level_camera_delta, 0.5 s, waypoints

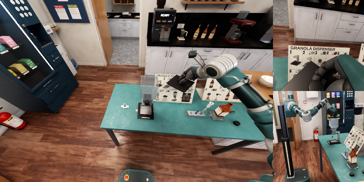R 276 359 434, -37 91 18, 49 3 87, 22, tips 14 27 124, 24 65 125, 5 64 125, -11 43 55, -22 42 51. Base. Camera 821, 0 72 69, 100 0 0

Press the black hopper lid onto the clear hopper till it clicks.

R396483547499458500485t505530489i497484495m500487494r500500500l501499500 B500500500
